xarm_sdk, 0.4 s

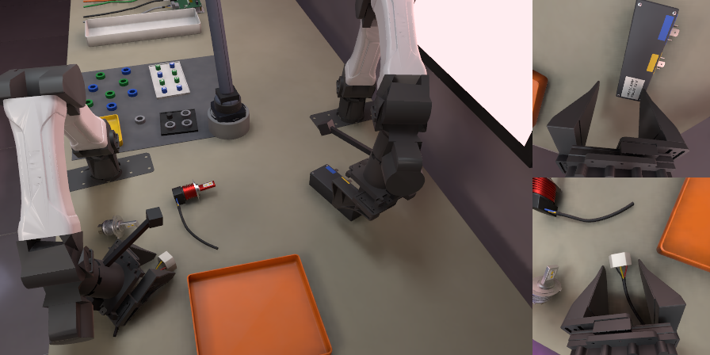R 357 -240 16, -25 53 -81, 91 41 -1, 54. L 352 133 52, -6 -11 -99, -26 96 -9, 68. Camera 878 -241 699, -67 26 -69, 36 93 1
right.set_servo_cartesian([356.6, -240.1, 15.9, -178.9, -36.1, 113.4])
right.set_gripper_position(612)
left.set_servo_cartesian([352.1, 133.3, 52.1, -174.9, -5.0, -165.1])
left.set_gripper_position(771)

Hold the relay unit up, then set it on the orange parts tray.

right.set_servo_cartesian([355.8, -237.3, 15.8, -178.9, -36.3, 113.6])
left.set_servo_cartesian([352.0, 134.9, 51.3, -176.3, -7.1, -165.1])
